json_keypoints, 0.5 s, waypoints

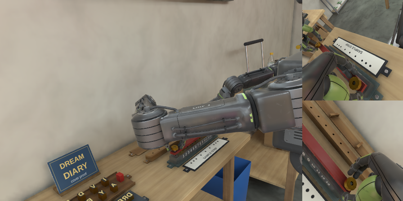R 470 -188 77, 1 -1 -100, 95 32 0, 36, tips 15 21 124, 24 72 125, 6 72 125, -10 40 66, -22 39 60. L 469 103 77, 0 2 -100, 41 91 1, 36, tips 15 -21 124, 24 -72 125, 6 -73 125, -10 -40 66, -21 -40 59. Base. Camera -66 756 538, 67 -68 -29, -73 -68 -8
{"right": {"points": [469.1, -186.4, 196.9, 443.2, -197.0, 76.9, 496.4, -179.1, 76.9], "thumb": [15.0, 20.9, 123.9], "index": [24.0, 71.9, 125.2], "middle": [6.5, 72.2, 125.2], "ring": [-9.8, 40.2, 65.9], "little": [-21.6, 38.9, 59.7]}, "left": {"points": [468.6, 101.5, 197.1, 480.4, 129.1, 77.5, 457.4, 77.5, 76.7], "thumb": [14.8, -21.0, 124.4], "index": [24.0, -72.0, 125.5], "middle": [6.1, -72.9, 124.8], "ring": [-9.7, -40.0, 65.7], "little": [-21.0, -39.7, 59.0]}, "base": [0.0, 0.0, 0.000]}

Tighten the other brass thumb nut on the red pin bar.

{"right": {"points": [470.4, -188.2, 197.7, 457.2, -213.6, 77.8, 485.2, -165.0, 77.5], "thumb": [15.0, 20.8, 123.9], "index": [24.0, 72.6, 125.2], "middle": [6.5, 72.5, 125.2], "little": [-21.4, 39.0, 59.8]}, "left": {"points": [469.1, 103.0, 197.0, 458.1, 129.3, 77.1, 480.4, 77.6, 76.9], "thumb": [14.8, -20.7, 124.4], "index": [23.9, -73.4, 125.5], "middle": [6.1, -72.8, 124.8], "ring": [-9.8, -40.8, 64.6], "little": [-21.2, -38.6, 59.8]}, "base": [-0.8, 0.2, 0.000]}
